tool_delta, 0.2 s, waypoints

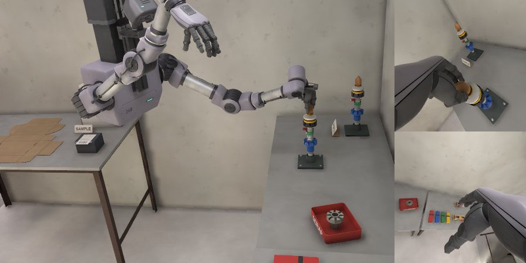R -38 370 1302, 0 100 0, 76 0 -65, 96, tips 15 -12 123, 26 105 124, 5 106 125, -16 106 122, -40 102 103. L 410 876 1890, 0 100 0, -54 0 -84, 24, tips 15 -27 124, 22 -67 125, 5 -65 125, -11 -40 58, -27 -39 53. Base. Camera 1912, -6 44 90, 99 13 0

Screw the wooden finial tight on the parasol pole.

R500500500 L501499501500500551486t502481494i499506499m500507497r500499498l500500499 B500500500
